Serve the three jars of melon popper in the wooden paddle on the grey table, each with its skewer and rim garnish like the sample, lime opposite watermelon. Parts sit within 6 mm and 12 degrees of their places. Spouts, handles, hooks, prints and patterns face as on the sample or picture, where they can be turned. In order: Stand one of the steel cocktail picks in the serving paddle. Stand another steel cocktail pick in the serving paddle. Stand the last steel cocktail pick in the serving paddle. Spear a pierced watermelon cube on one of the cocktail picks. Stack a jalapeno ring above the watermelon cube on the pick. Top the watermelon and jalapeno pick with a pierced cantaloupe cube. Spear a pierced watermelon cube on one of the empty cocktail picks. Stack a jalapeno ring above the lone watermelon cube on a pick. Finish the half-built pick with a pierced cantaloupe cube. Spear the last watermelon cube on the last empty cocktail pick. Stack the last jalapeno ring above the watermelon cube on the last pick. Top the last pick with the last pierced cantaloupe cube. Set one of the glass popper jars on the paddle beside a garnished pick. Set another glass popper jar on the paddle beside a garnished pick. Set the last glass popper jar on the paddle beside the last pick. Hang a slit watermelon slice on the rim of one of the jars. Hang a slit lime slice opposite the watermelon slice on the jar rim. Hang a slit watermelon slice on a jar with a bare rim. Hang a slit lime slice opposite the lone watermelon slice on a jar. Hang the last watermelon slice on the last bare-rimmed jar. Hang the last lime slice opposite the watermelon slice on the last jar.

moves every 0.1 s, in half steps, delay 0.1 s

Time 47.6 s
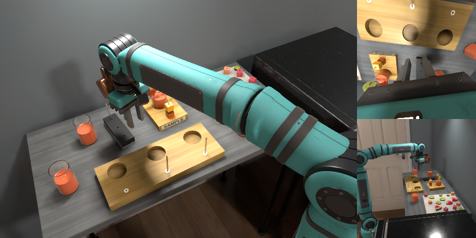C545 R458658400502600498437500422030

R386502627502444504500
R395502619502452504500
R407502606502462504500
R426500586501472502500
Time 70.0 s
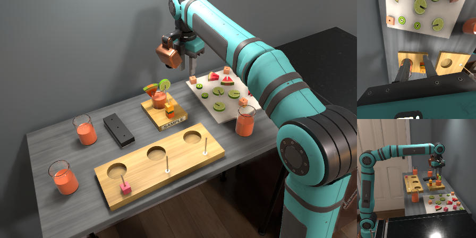C545 R502652454499600499577500436035

R559598614502436499500
R542614580502448499500
R527614552502458499500
R515594526502470499500
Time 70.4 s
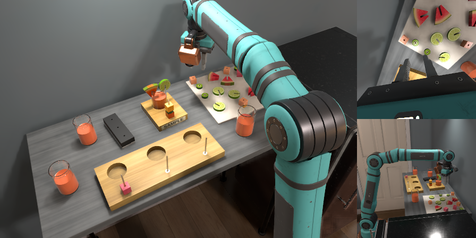C545 R511664473499600499594500467035

R508570512500480500500
R504540505
hold
hold
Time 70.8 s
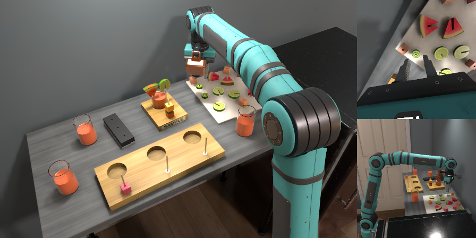C545 R512677477499600499598500479035

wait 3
R499498498
hold
R496498497
hold
